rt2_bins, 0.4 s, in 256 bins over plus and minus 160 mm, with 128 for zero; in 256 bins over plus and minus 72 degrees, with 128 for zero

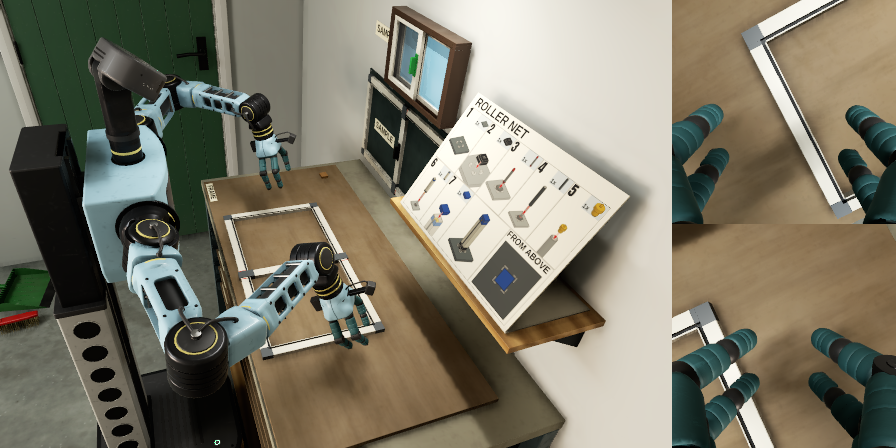R 458 -366 102, 42 -20 -88, -43 -90 0, 37, tips 19 -26 131, 19 27 131, -19 27 131, -19 -27 131. L 442 248 141, 26 -14 -96, -48 -88 0, 84, tips 18 51 131, 19 -50 131, -19 -51 131, -19 51 131. Base. Camera 122 -1026 937, 30 74 -60, 94 -34 6

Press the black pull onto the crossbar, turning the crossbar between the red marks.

0 128 128 128 128 128 128 171 128 128 128 128 128 128 128 128 128 128 128 128 128 128 128 128 128 129 62 128 128 128 128 128 128 128 128 128 128 128 128 128 128 128
